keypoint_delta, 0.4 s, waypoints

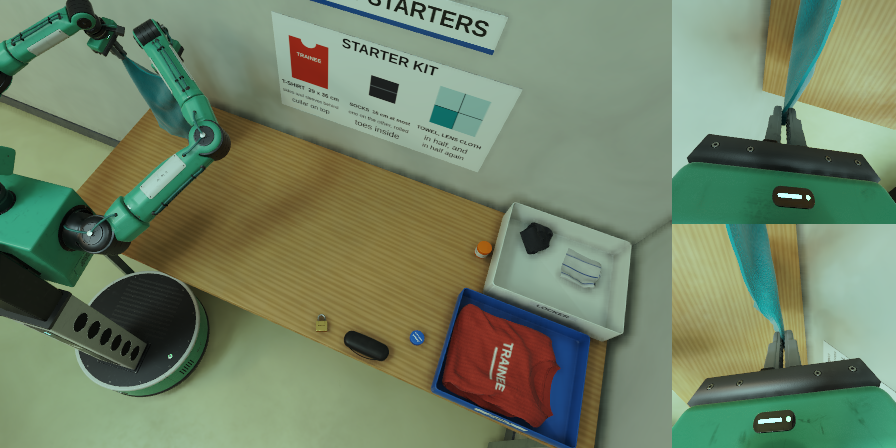R -504 1047 1152, 11 95 29, 37 -31 88, 4. L -729 1049 1246, 12 95 28, -38 30 -88, 8. Base. Camera 2303, 2 88 48, 100 -3 0

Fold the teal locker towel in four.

R500499500502497506499500498 L499499500503498506500500498 B500500500
